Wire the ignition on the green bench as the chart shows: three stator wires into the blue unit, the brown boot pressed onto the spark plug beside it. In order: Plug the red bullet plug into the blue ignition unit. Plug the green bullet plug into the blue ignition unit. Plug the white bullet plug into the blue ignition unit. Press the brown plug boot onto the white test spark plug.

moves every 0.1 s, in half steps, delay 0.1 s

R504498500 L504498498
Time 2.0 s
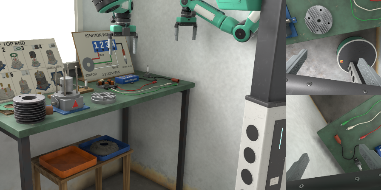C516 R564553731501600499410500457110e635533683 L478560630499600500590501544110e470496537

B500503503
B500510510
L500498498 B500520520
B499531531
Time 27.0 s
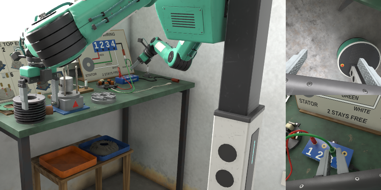C516 R484600738429567521525496597013e547565637 L418585506500600500556501583110e457521421

R487512505498508516500
R494506503499504508500
hold
R502498500
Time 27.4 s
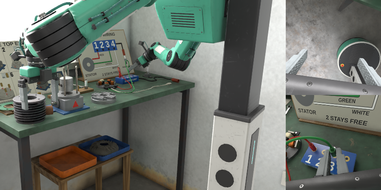C516 R482602738425562523528499596013e546565636 L418585505500600500556500583110e457521421

hold
R502500502
R494506503498500500500
R487514505496500502500
R490518503496500502500
R498520502
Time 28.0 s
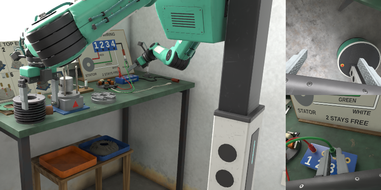C516 R480604739424561521528501596013e545564638 L418585505500600500556500583110e457521421

R502522500
R502524500498500498500
R502526500
R502532500500500496500
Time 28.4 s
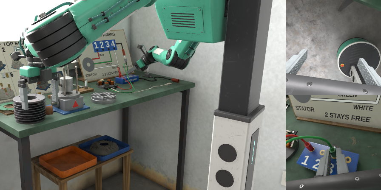C516 R480608739424562521528502596013e545563639 L418585505500600500556500583110e457521421

R502530500
R502526500497500494500
hold
hold
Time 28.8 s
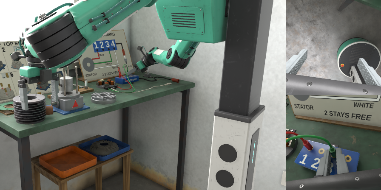C516 R480610739424561521528502596013e545563640 L418585505500600500556500583110e457521422

R502510500498500496500
R502498500498500498500
R502496500
R502494500500500500500
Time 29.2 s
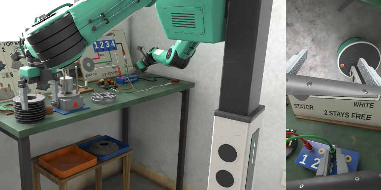C516 R480610739424562520528503596013e545563639 L418585506500600500556501583110e457521422

hold
hold
R502494500502500500511
hold
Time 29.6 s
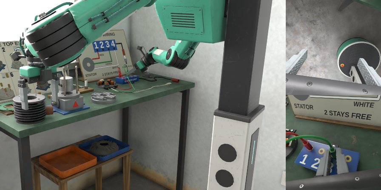C516 R480610739424562521528502596013e545563639 L418585506500600500556501583110e457521421

R502496500500500502500
hold
R506498499
R517488494500500498500
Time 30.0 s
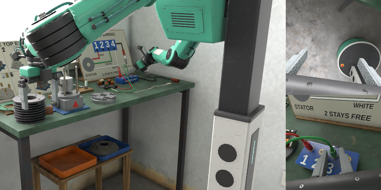C516 R480609739424561521528502596024e545563639 L418585505500600500556500583110e457521421

R529476489499498494500
R538470484502492484500
R542470483505486473500
R546472483506484467500
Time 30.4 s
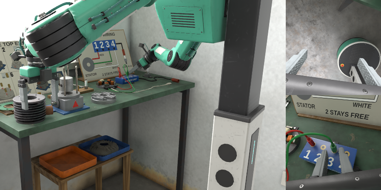C516 R486604737429567519525499597024e548566637 L418585505500600500556500583110e457521421

R548476481506482465500
R550478478506482465500
R552482478508482465500
R552484476508482465500
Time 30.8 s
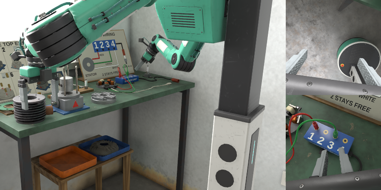C516 R496599733446583515511489599024e554568637 L418585506500600500556501583110e457521421

R552486476506482465500
R552488476506482465500
R550492476506482465500
R552494476506482465500
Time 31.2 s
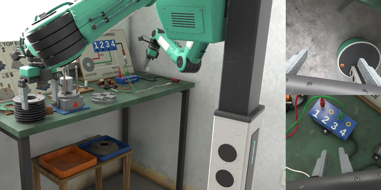C516 R506597728467593515494482598024e561569638 L418585505500600500556500583110e457521421

R552496476506482465500
R550500478508484465500
R548502481508484465500
R546506481506482465500
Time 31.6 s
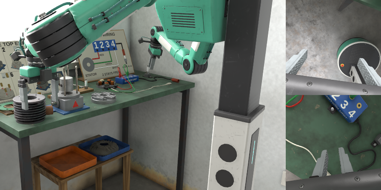C516 R517596723490598518477480595024e569571638 L418585506500600500556501583110e457521421

R546508483506482465500e543502509
R544510483506482465500
R545514485506484465500
R539516490508484467500
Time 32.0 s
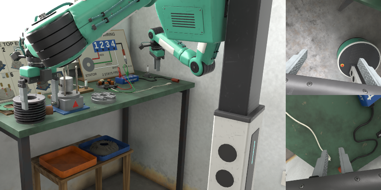C516 R526598720512597523459484590024e578571639 L418585506500600500556500583110e457521421

R537518492508482465500
R534520494506482465500
R532524497506484465500
R526526499507484469500
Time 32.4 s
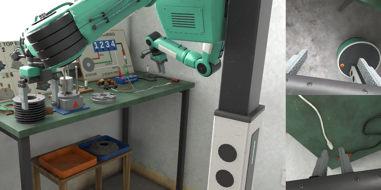C516 R534602718533589531445491583024e584571641 L418585505500600500556500583110e457521421

R522526502507486471500
R517524504506490477500
R513520505502492486500
R508512503501496494500
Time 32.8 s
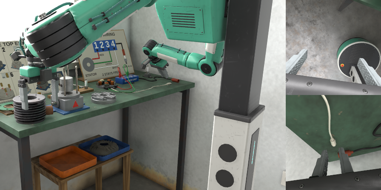C516 R538608719546580539437499577024e586570642 L418585506500600500556501583110e457521421

hold
hold
hold
R506510503
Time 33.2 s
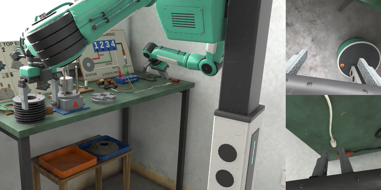C516 R538609719547579540436500577024e587570642 L418585506500600500556500583110e457521421

R513522511
R518528514500502500500
R520528514e503496508
R517526512500502500500e505496508
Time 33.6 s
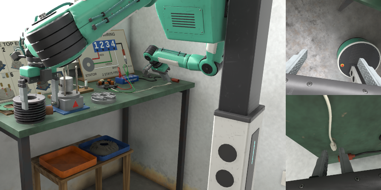C516 R541614722548579539436500577024e588570642 L418585506500600500556500583110e457521421

R515524512
R511518509
R511510505
R506504503
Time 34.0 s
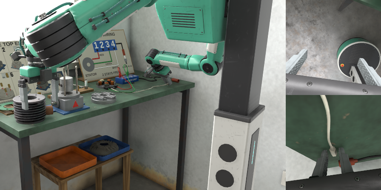C516 R544619724548579539437500578024e588570643 L418585506500600500556501583110e457521421

hold
hold
R502500500500500502476
hold
hold
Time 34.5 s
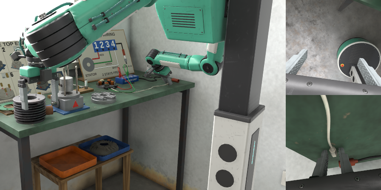C516 R544619724547579539437500578013e589570643 L418585505500600500556500583110e457521421

hold
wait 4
R500484502498502504500
R498470502497506512500
R492458505496510523500
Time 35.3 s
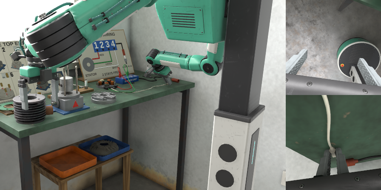C516 R543617724546580538438499578013e589570643 L418585506500600500556501583110e457521421

R485456506495514531500
R479458508494516533500
R473462509494516533500
R467464512494516533500
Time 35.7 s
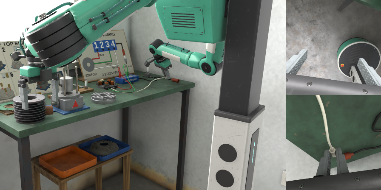C516 R540608725531590530447490584013e586570643 L418585505500600500556501583110e457521421

R463466514494516535500
R459470514494516535500
R458472517494514535500e465494510
R456476517494514535500e463492510
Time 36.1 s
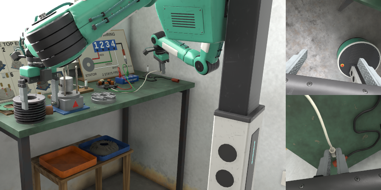C516 R531602728510597523462483591013e578569644 L418585506500600500556501583110e457521421

R452478517494516535500e459492509
R450482518494516535500
R448484520494516535500
R446488520494516535500
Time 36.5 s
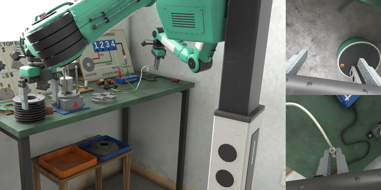C516 R520598732488598518477479595013e569568645 L418585506500600500556501583110e457521421

R448490520494516533500
R450492520494516535500
R450494520494516535500
R450498520494516535500
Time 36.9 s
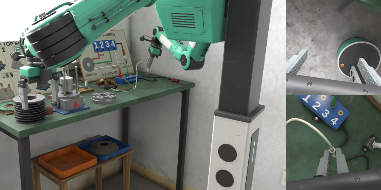C516 R508596737466593516494481598013e561566645 L418585506500600500556501583110e457521421

R450500518494516535500
R456504517496516535500
R458506517496516535500
R462508516494516535500
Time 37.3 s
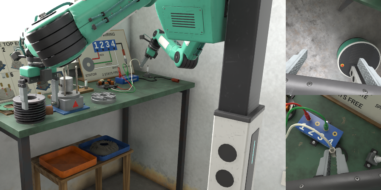C516 R498597740446582517510486599013e554565643 L418585506500600500556501583110e457521421

R465510514494516533500
R471514511495514531500
R477514509495514529500
R483514506496510523500
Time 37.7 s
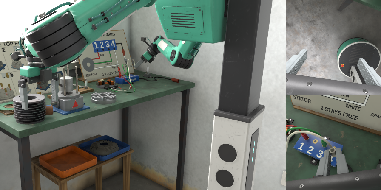C516 R490600743430568520523495597013e549564642 L418585506500600500556501583110e457521421

R489512505498508516500
hold
R500500500
hold
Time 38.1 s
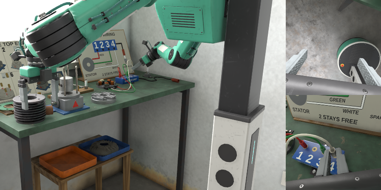C516 R487602744425562523528499596013e548564641 L418585506500600500556501583110e457521421

hold
R494508503498500502500
R487516505496500502500
R489520505496500502500
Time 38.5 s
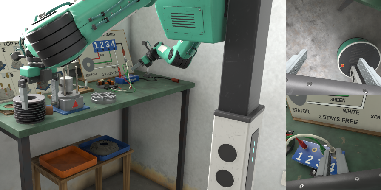C516 R486604745424561522528501596013e548563643 L418585505500600500556500583110e457521421

R496518502
R502522500498500500500
R502524500
R502526500500500498500
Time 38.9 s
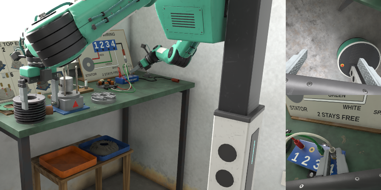C516 R485608745423561521528502596013e548562645 L418585505500600500556500583110e457521421

R502530500500500496500
R500530500
R500526500497500494500
hold
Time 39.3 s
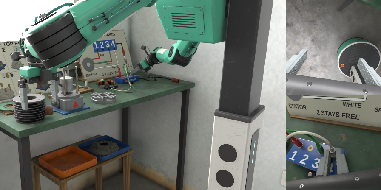C516 R485609745424561521528501596013e548561645 L418585505500600500556500583110e457521422

hold
R502510500498500498500
R502498500498500500500
R502496500
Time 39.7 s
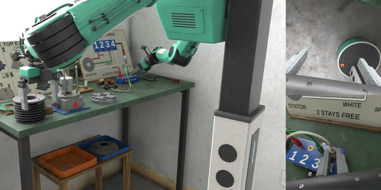C516 R485609745423561521528502596013e548562645 L418585506500600500556500583110e457521422

hold
hold
hold
R502496500502500500511
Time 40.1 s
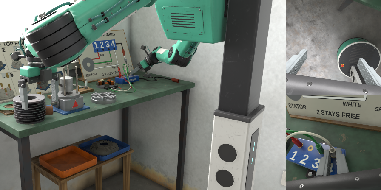C516 R485609745424561520528502596013e548562645 L418585506500600500556500583110e457521421

hold
hold
hold
R504496498
R518486496498500500500
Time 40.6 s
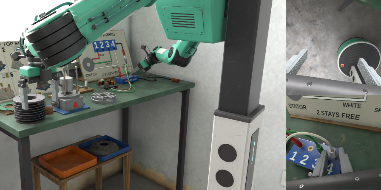C516 R485609745424561521528501596024e548562644 L418585506500600500556501583110e457521421

R534472494496502496500
R550464495490504485500
R560460494485508475500
R570462496481510470500
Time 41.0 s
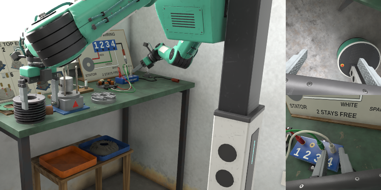C516 R493603744429568520530504595024e551564643 L418585506500600500556501583110e457521421

R572466498480510468503
R577470504480512466500
R579474505480512466500
R579478507480510466500
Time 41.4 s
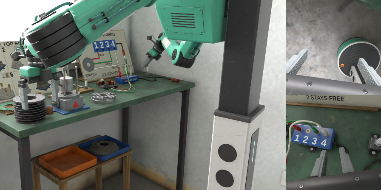C516 R508597744449585514540509591027e554562647 L418585506500600500556501583110e457521421

R581480507482510466500
R579488507482510466500e529480541
R577492508480510466503
R575498506480512466500
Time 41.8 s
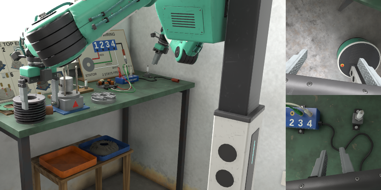C516 R524593746473596505549509587027e560558656 L418585506500600500556500583110e457521421

R571502506480512468504
R567508505482510468500
R563514503482510468500
R557522502482512466500
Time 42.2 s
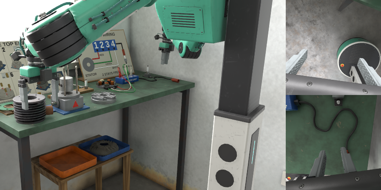C516 R539595748497600493558507581032e563553663 L418585506500600500556501583110e457521421

R550526501480512466503
R542530497483510470500
R532532495485508471500
R521532494490506479500
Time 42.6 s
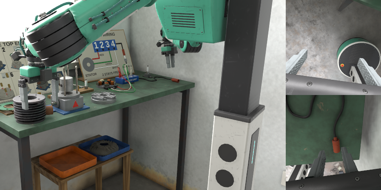C516 R549601748519596479566503575035e563546670 L418585506500600500556501583110e457521421

R515526494493506487500
R508514495497502492500
hold
R500498498500500500500
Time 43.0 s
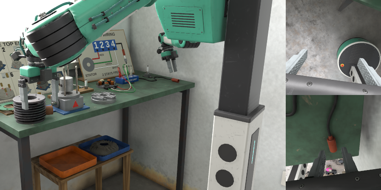C516 R551606747528593474568500574035e562543672 L418585506500600500556501583110e457521421

hold
hold
R505514491
R509528487502502500500
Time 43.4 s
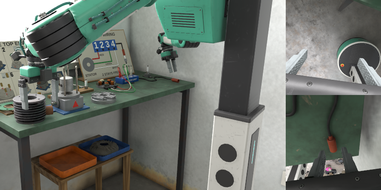C516 R551606747527593474568501573035e563544672 L418585506500600500556501583110e457521421

R510538483502504500500
R512540483
R512538485
R511534489500502500500
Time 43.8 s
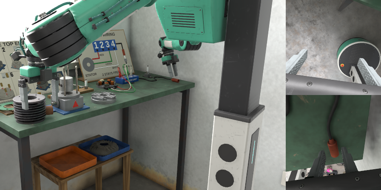C516 R553614744527593474569500572035e564547670 L418585506500600500556501583110e457521421

R509524491
R507516493
hold
hold
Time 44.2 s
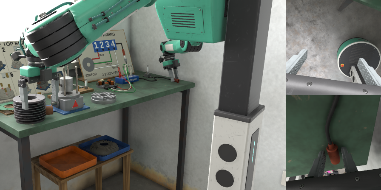C516 R555619742527593474570500572035e565548669 L418585506500600500556501583110e457521421

R502498498500500500465
hold
hold
R500498500
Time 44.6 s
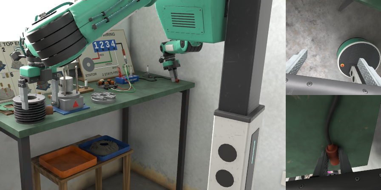C516 R555619742527593474570500572022e565548669 L418585506500600500556501583110e457521421

hold
hold
hold
hold
R500478500505500506500
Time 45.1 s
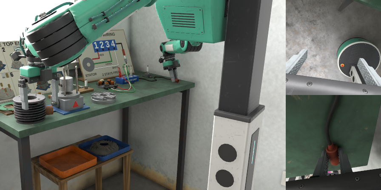C516 R554619742527593474570500572022e564548669 L418585506500600500556501583110e457521421

R498456502509498509500
R494442503516498516500
R487436505521498524500
R481436512523498528500e515528470
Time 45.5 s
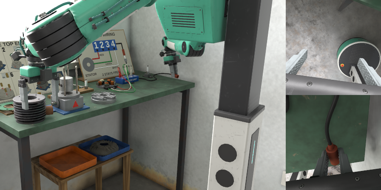C516 R553608743516598485569500572022e567555662 L418585506500600500556501583110e457521421

R476440517523498528500
R472444521523498528500
R468450524523498530500
R465454526525498529500
